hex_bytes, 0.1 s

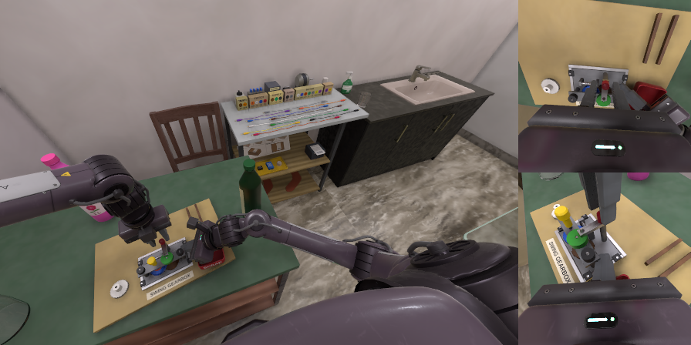R -237 630 255, -79 61 3, 3 -1 100, 0. L -297 570 258, 0 100 0, 88 0 47, 28. Base. Camera 666, 0 73 68, 100 0 0

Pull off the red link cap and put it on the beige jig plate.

800800800800800800FFF8047FC825800800800BED800800800
